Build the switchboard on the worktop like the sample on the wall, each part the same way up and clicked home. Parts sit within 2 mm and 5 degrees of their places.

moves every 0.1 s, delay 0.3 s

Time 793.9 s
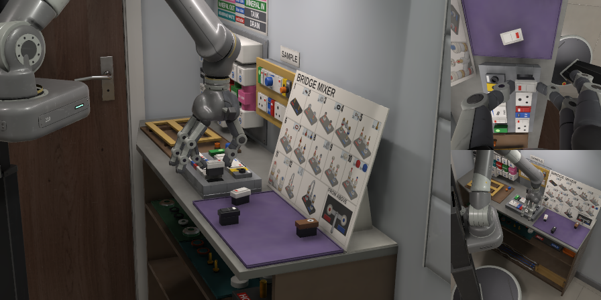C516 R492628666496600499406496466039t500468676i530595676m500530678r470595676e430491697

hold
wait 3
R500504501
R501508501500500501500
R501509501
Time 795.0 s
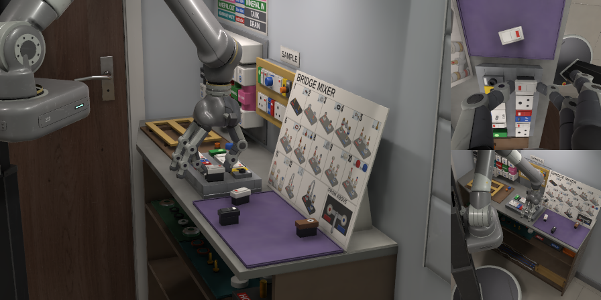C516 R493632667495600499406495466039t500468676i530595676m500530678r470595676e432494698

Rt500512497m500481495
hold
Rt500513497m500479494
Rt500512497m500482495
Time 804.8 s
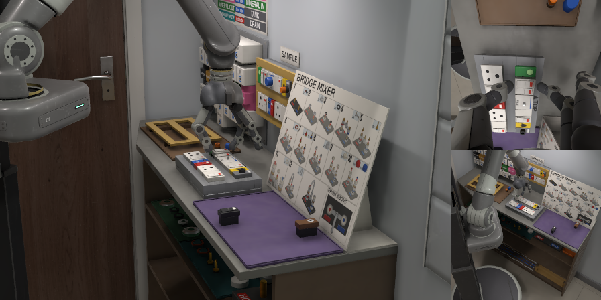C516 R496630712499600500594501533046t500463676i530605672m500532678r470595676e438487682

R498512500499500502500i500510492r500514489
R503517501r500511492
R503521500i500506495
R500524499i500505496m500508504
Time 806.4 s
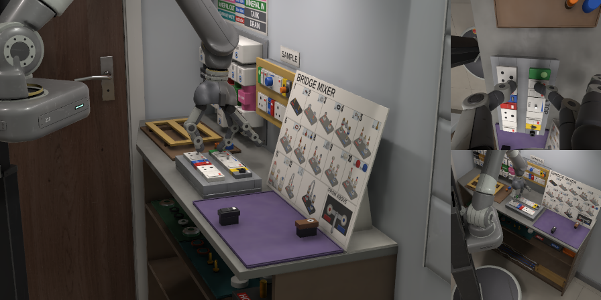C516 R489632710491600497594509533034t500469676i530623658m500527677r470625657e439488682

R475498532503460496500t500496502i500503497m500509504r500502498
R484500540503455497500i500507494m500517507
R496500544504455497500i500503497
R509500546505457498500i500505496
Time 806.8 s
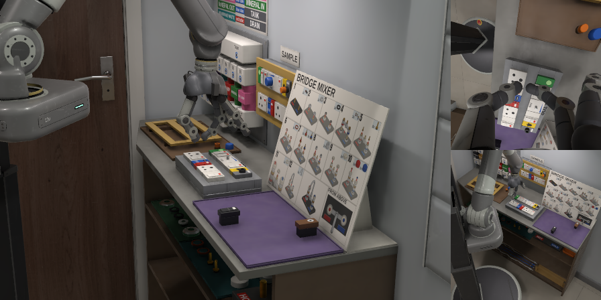C516 R481626715494600497583507556003t500482672i530618663m500508671r470621660e433482681

R519501546505460499500i500504496
R526501545505464499500e523523508
R530503540505470500500i500505496
R526515529503479500500i500503497
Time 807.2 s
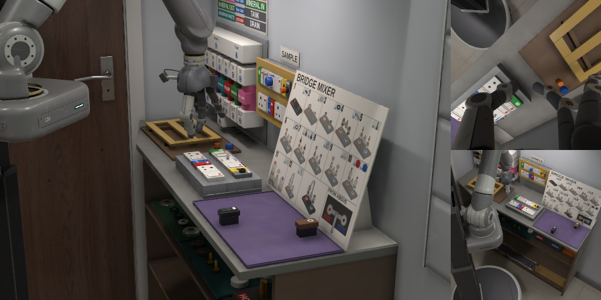C516 R479626734500600500529500596027t500474676i530620661m500524678r470625657e434484683

R519528517502488500500i500504497
R509528509502495500500i500501499
R503519502
R500508499
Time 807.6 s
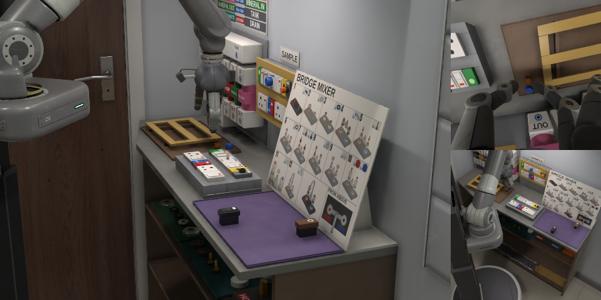C516 R489627750499600505486495599028t500473676i530623659m500525678r470625656e445496687

Ri500502498
hold
hold
hold
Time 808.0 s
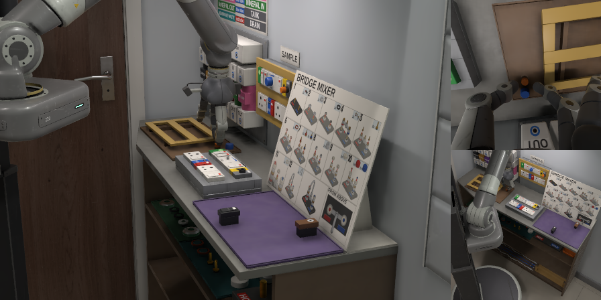C516 R493637753498600507479493597028t500473676i530622659m500525678r470625657e449504689

R500510500t500508500i500502498m500492500
R500517500t500501500m500497500r500499501
R500513500t500505499i500499500m500493498r500496504
R499504500t500505500i500503497m500495500r500499500
Rt500504500
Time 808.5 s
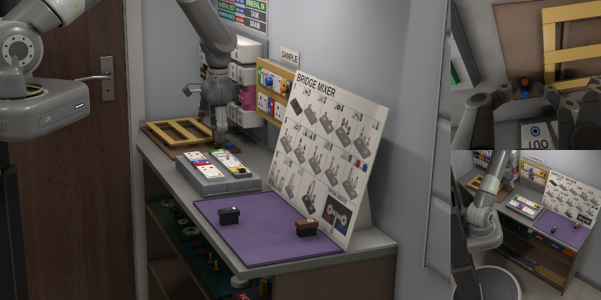C516 R493639753498600507479493598026t500474676i530622659m500524678r470625657e450504690

Rt500504501m500497501
Rt500499500m500499500
R500497500t500503499i500503497m500495498r500504496
R500483500t500505498i500499501m500491496r500501499
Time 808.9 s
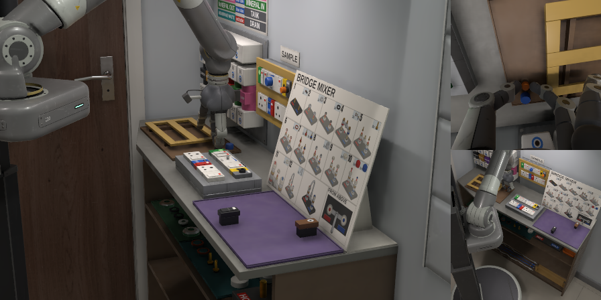C516 R492642753498600507479493598014t500480676i530620661m500517678r470621660e450506690

R499467499t500507497i500495504m500489495r500497503
R492458496t500507497i500493506m500490496r500494504
R486459490t500508497i500492506r500494504
R488474474i500492506m500490497r500494504
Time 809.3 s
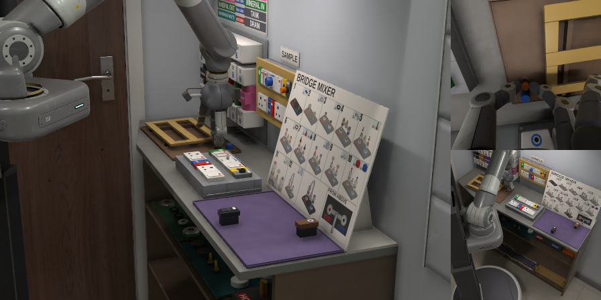C516 R493639754498600507479493598012t500480676i530620661m500516678r470618663e450504690

R494491457t500507498i500493504r500492505
R502500447i500496503r500492505
R508500445499503500500i500497502m500489496r500492504
R510500446499512500500i500496502r500494503
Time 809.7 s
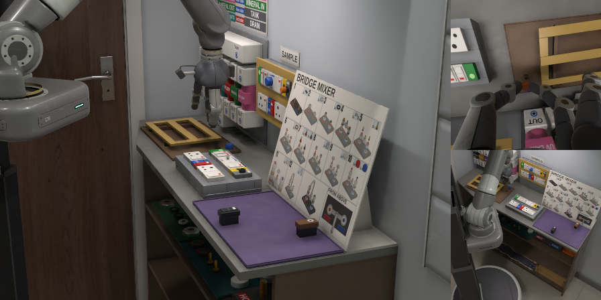C516 R489624750499600507479493597011t500481675i530613667m500515677r470612667e443491682

R510500447500521501500i500499500r500494503
R511500446500527501500i500499500r500494503
R511500445499529500500i500496502e492490486
R510500446499529500500e492491487
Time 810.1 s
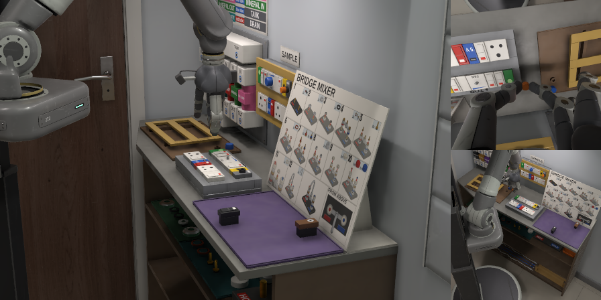C516 R490623728499600507483493598011t500481675i530607671m500515678r470602673e442485670

R510500447499525500500i500494503r500498501e495493484
R511500446500515500500e499495480
R512500446500506500500i500496502
R516500450
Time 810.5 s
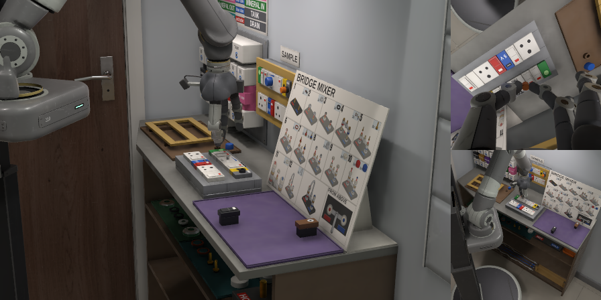C516 R496623701502600507529493595011t500481675i530602673m500515678r470596676e439480662

R520501459i500497501
R521506477
R517511495
R510512503i500499500
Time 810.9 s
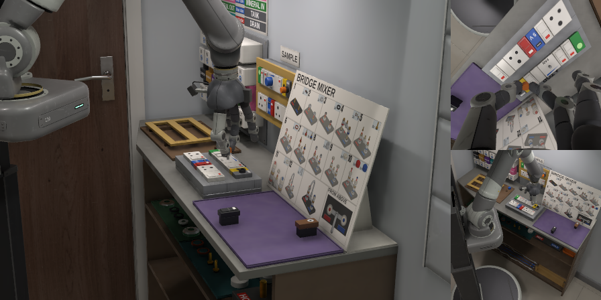C516 R502623678503600506543493590011t500481675i530598675m500515678r470595676e440479652

R504509503
R501504501
R500501500
hold
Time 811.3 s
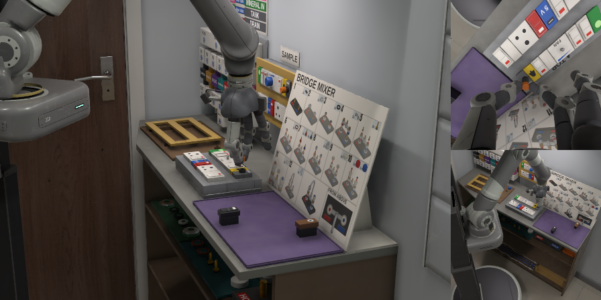C516 R509627672502600506542493590011t500481675i530595676m500515678r470595676e446483650

hold
hold
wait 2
R500502500t500514494i500504498m500479490r500504498
R500505499t500523489i500505498m500466481r500505497
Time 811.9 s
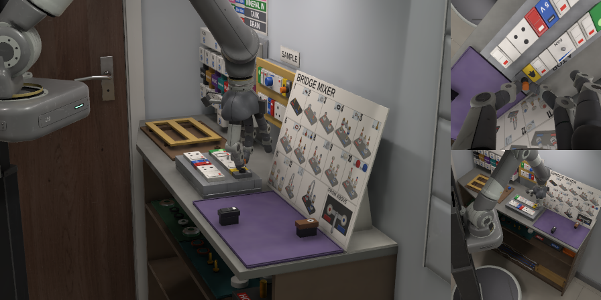C516 R509628673503600506542493590011t500481675i530595676m500515678r470595676e446484650

R500506499t500527486i500503499m500460476r500503498
R500506500t500528486i500499501m500459475r500499500
R500506500t500529485m500457473r500497501
R500507500t500529485i500497501m500455472
Rt500529484m500455471r500498501
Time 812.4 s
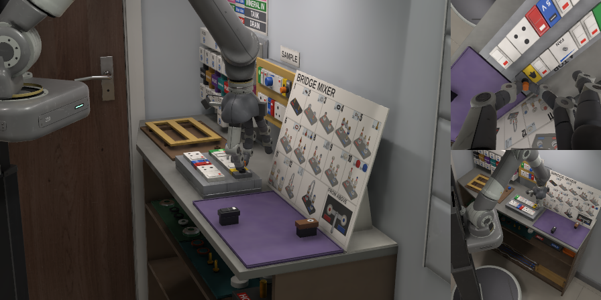C516 R510630672503600506542493590009t500483675i530599674m500515677r470599674e447485650

Rt500530484i500498501m500454470
Rm500453469r500499501
Rt500530483m500452468
Rt500531483
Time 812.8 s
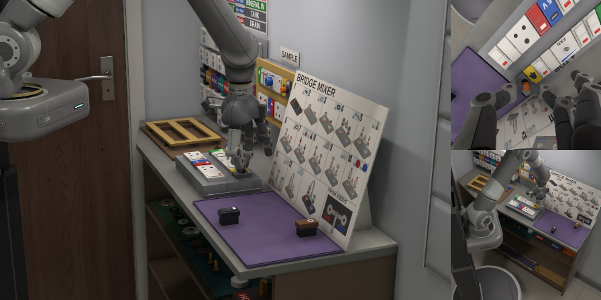C516 R510631672503600506542493590008t500483674i530595676m500515677r470596675e448485650

hold
R500506500
R500508500
R500511500
R500513501500501501500
R500515501
